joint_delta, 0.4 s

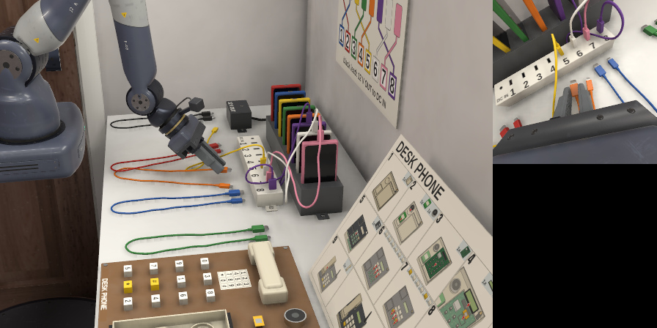R joints 12 52 123 5 -39 -1, 475 -102 840, 67 -20 -71, -28 -96 1, 15. Torso joints 531. Base. Camera 311 -1496 1535, 14 88 -44, 99 -17 -1

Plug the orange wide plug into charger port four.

R529338507381736399485 B500500500
